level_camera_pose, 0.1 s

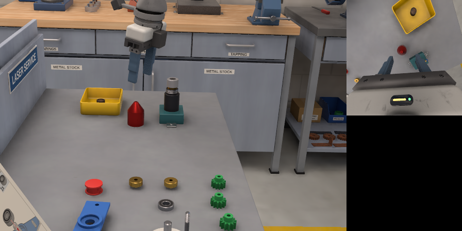R -65 325 1090, -13 99 8, 43 -2 90, 61. Camera 453, 1 37 93, 100 -4 0
R484581522487599508543498590061

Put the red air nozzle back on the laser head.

R481587521497600503542499591061
